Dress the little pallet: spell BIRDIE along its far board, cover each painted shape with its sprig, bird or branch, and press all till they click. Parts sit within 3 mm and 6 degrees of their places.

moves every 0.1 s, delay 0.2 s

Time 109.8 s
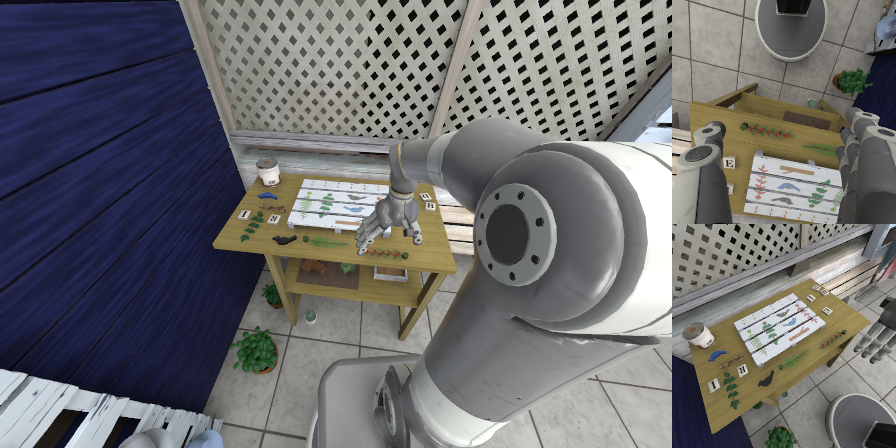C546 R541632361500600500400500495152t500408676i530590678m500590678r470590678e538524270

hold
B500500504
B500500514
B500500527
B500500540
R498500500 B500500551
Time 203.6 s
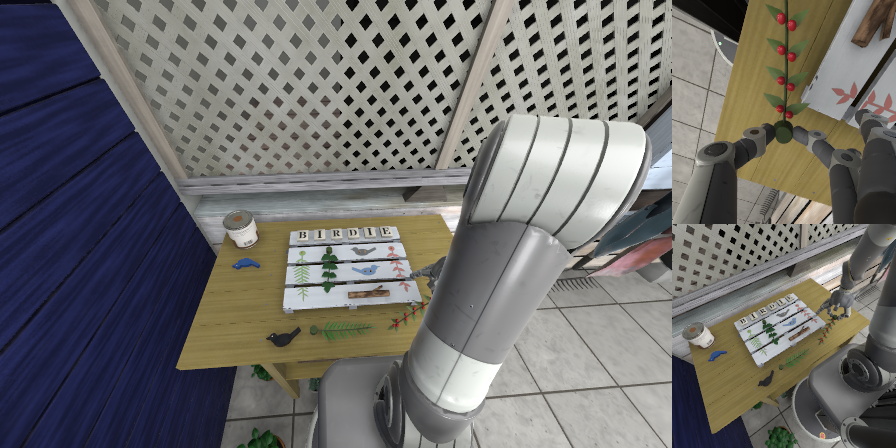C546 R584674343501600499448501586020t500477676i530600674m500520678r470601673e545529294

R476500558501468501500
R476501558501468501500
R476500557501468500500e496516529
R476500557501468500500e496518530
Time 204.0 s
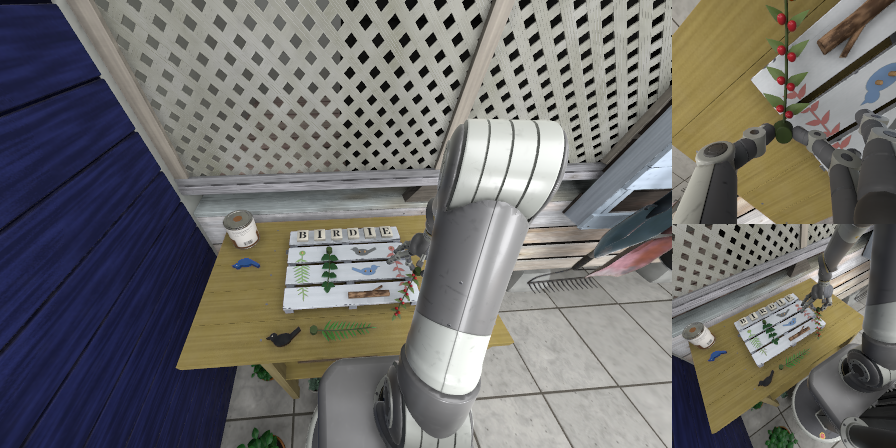C546 R571675373500600499410501544020t500477676i530600674m500520678r470601673e544535307

R476502555501470501500e499519529
R479504551501472501500
R485507538501479500500
R491509523501487500500
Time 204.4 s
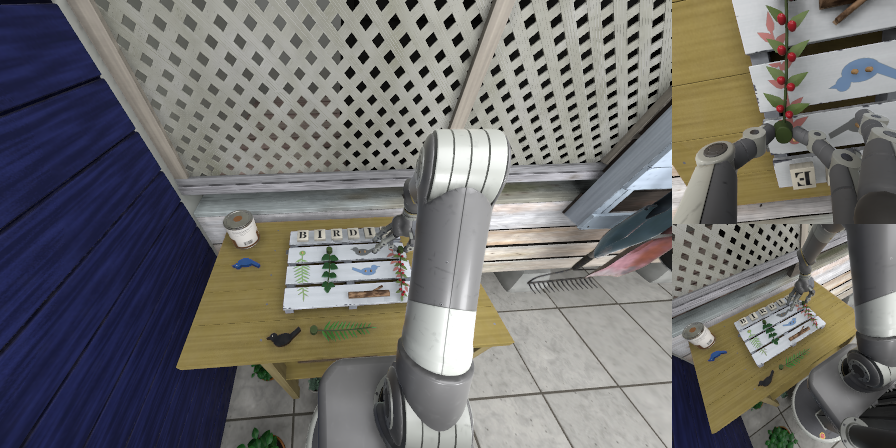C546 R562675394500600499400500504020t500477676i530600674m500520678r470601673e543544320

R496512510501494500500
R500515502
R500513500
R500510499
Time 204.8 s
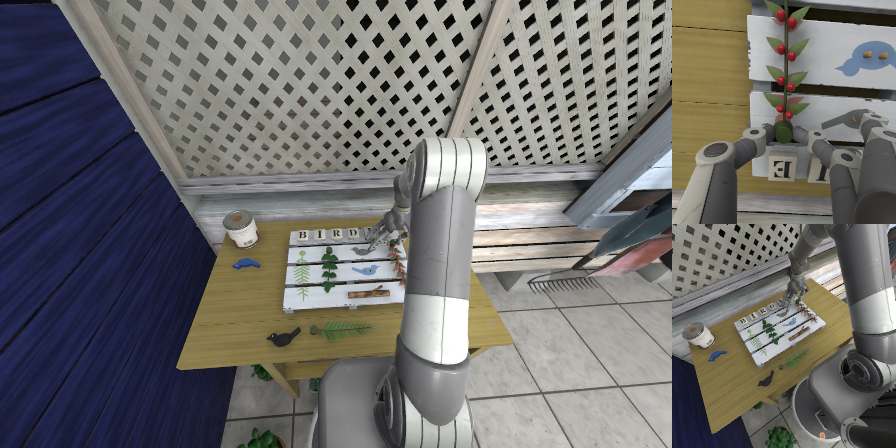C546 R560681400500600499400500492020t500477676i530600674m500520678r470601673e543549326

R500508500
R500507500
R499505500
hold
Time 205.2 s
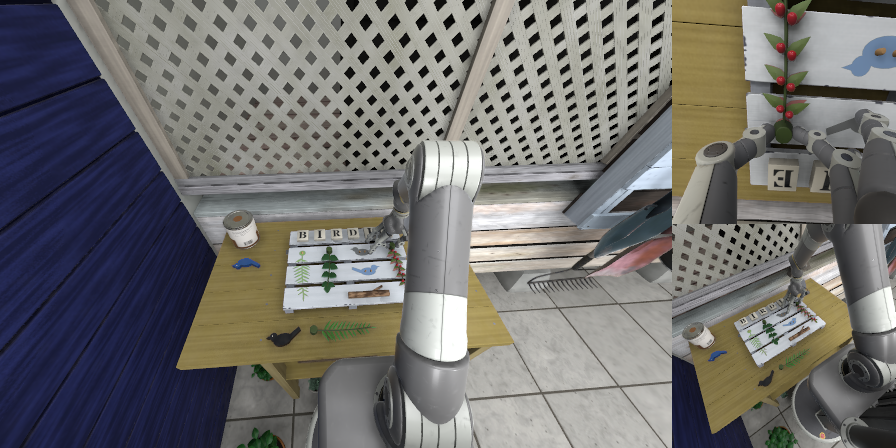C546 R560685400500600499400500492020t500477676i530600674m500520678r470601673e543551328

hold
R500501499t500503499m500496499
R500502499t500501500m500499500
Rt500498500m500501500
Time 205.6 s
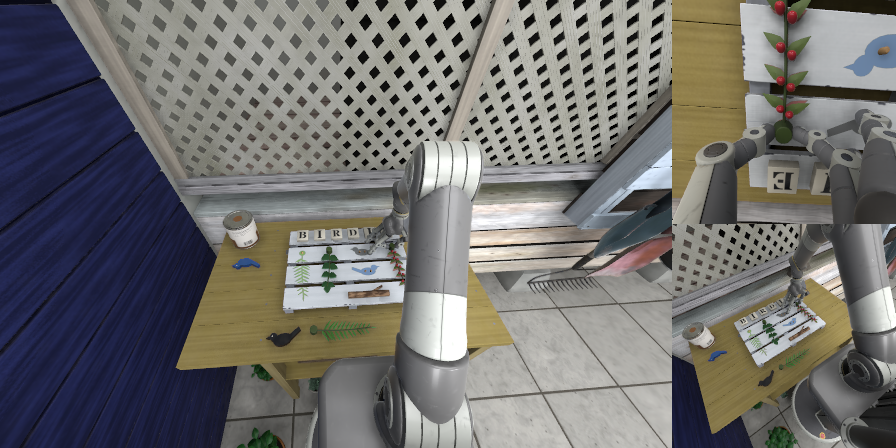C546 R560685400500600500400500492021t500477676i530600674m500520678r470601673e544551328

R500500500t500497500m500503500
Rt500496500m500504500
Rt500494500i500507496m500507500r500507496
Ri500515491r500515491
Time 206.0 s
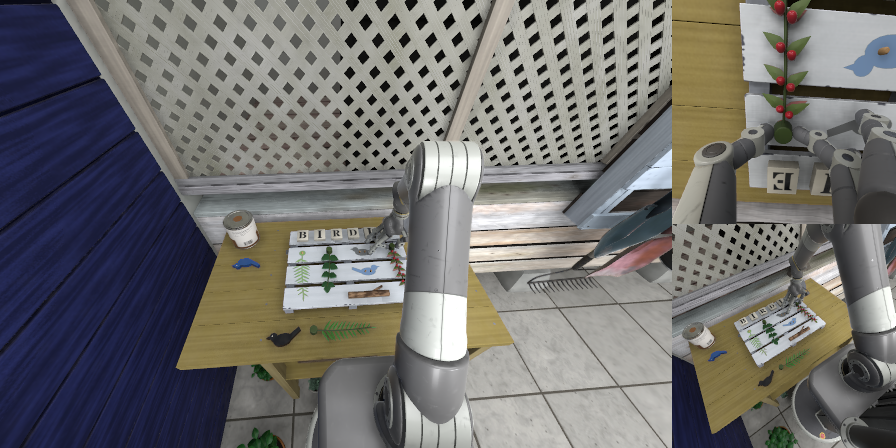C546 R560685400500600499400500492026t500474676i530600674m500523678r470601673e544551328

Ri500518488r500516490
Ri500515489r500515489
Ri500511492r500510492
R500498499i500507494r500507494
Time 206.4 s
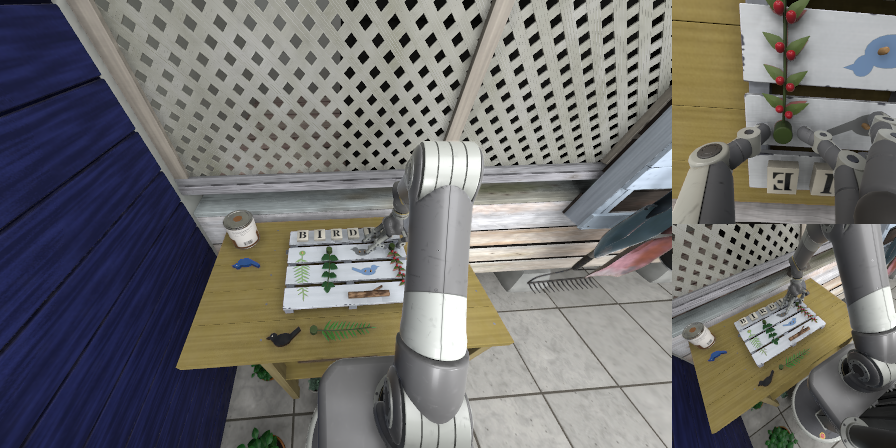C546 R560685400500600499400500492036t500469676i530617663m500528678r470617664e544551328

R500488499r500504496
R499480500i500502498
R493482500
R486490499r500501499
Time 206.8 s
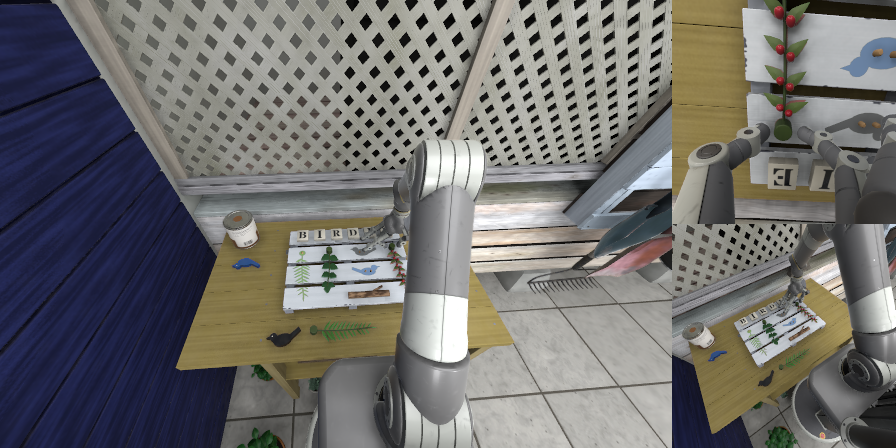C546 R560680400500600500400500492036t500469676i530624658m500529678r470623658e543549326

R482498498
R484504498
R491508499
R497511500
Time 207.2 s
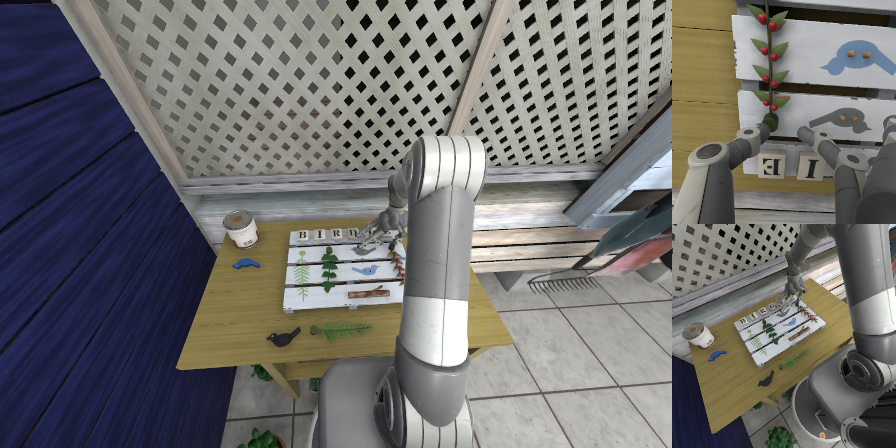C546 R553679400500600500400500492036t500469676i530624657m500529678r470624657e541547324

R500513500
R499516500500500501500
R498517500
hold
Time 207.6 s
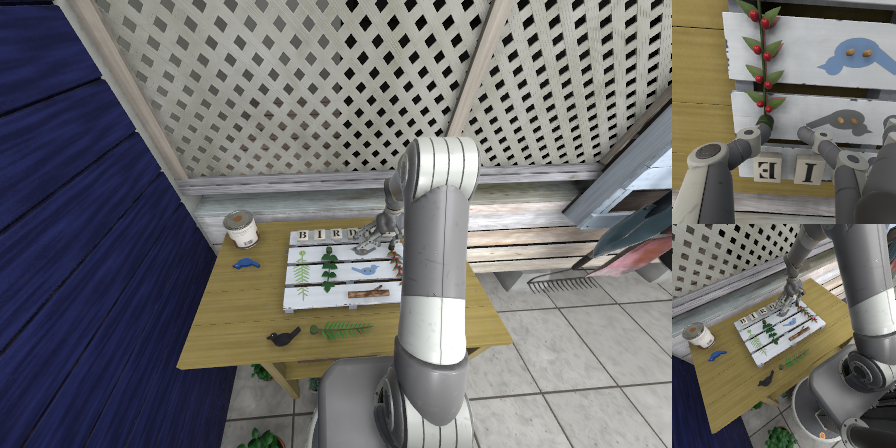C545 R553681401502600501400503493034t500471674i530624657m500529678r470624657e540548326

Rt500497503
hold
R498513499t500496504
R499504500
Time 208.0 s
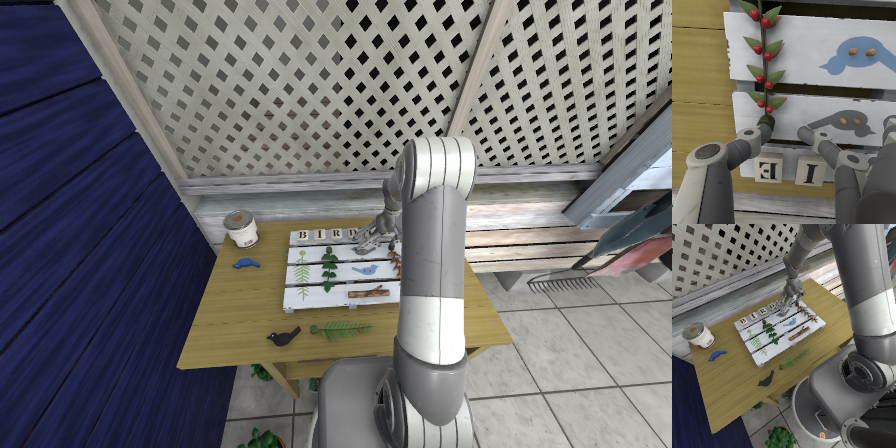C545 R553681401504600501400504493034t500471674i530624657m500529678r470624657e539548326

R499495499499499504500t500496504
R495493493499496503500t500496503
R488494484500492502500t500499500
R475497471500486502500t500501498
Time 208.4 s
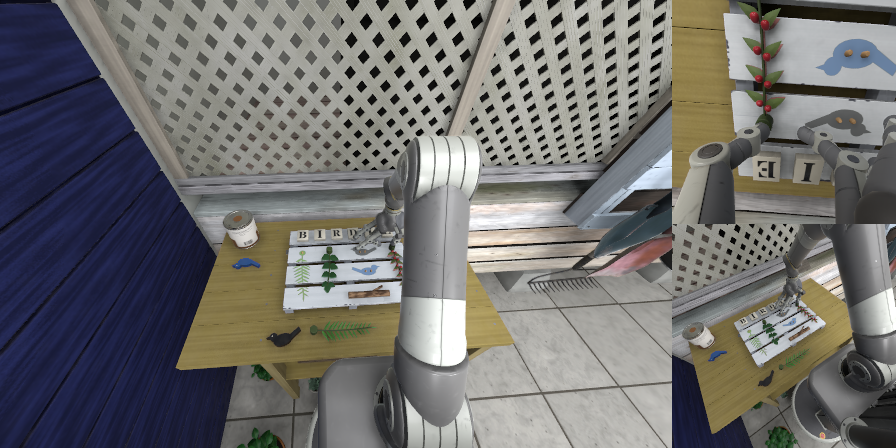C546 R552679398501600499401501490038t500467678i530624657m500529678r470624657e539546323

R464498461500479501500t500502498
R460499454500476500500e488480472
R458500451500475500500e487482471
R457500451499474501500
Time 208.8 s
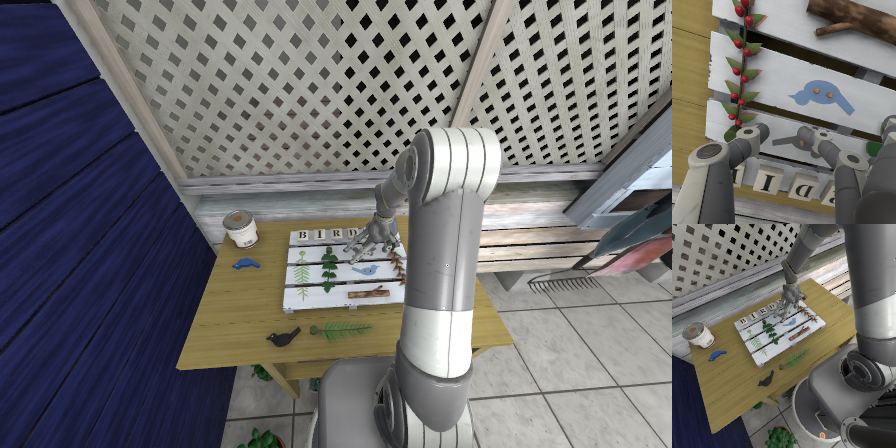C546 R538678382501600500408501462037t500468676i530624657m500529678r470624657e536538312

R457500452499474501500
R458500452499475500500
R457500451499475500500
R457500452499475500500
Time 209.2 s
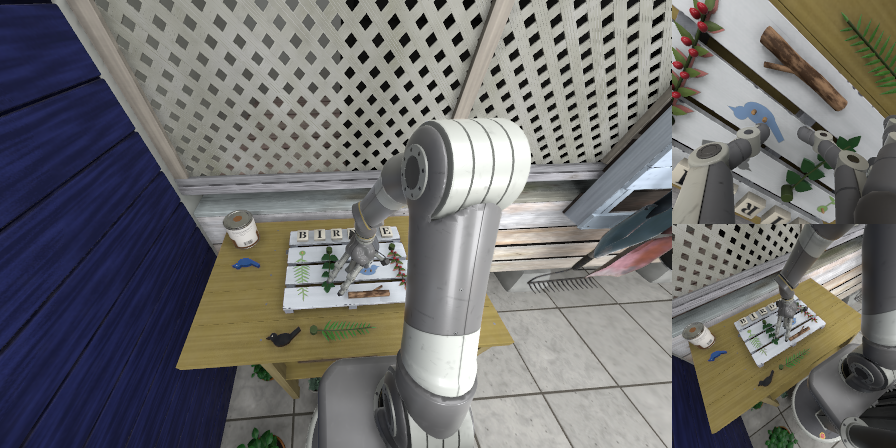C546 R518678360500600500430500428037t500469676i530624657m500529678r470624657e532532300

R458500452499475501500
R458500452499475501500
R458501452499475500500
R459506453499475500500
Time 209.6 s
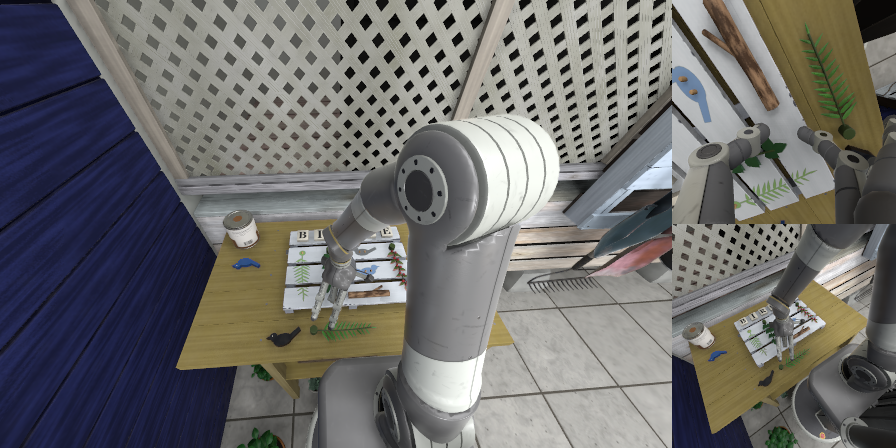C546 R499678338500600500463500407037t500469676i530624657m500529678r470624657e528528289

R462512457499478501500
R472517468499484501500
R483519481499490501500
R492513491499495501500
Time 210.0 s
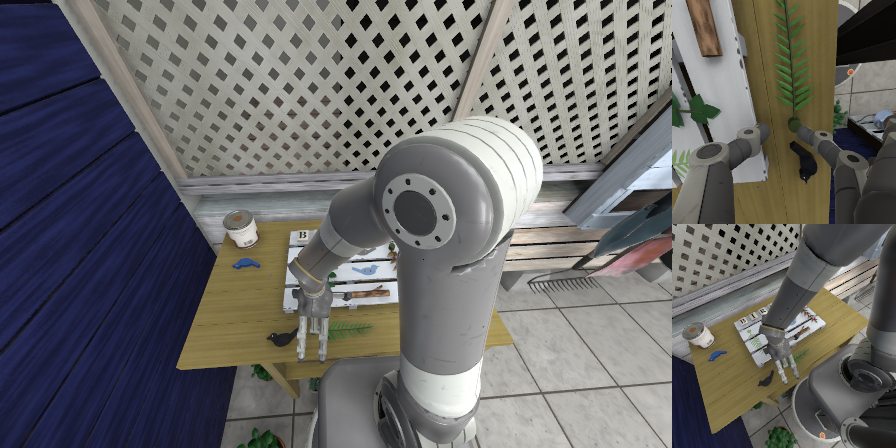C545 R482683319501600500497500400037t500469676i530624657m500529678r470624657e522528288

R498505498
hold
hold
hold
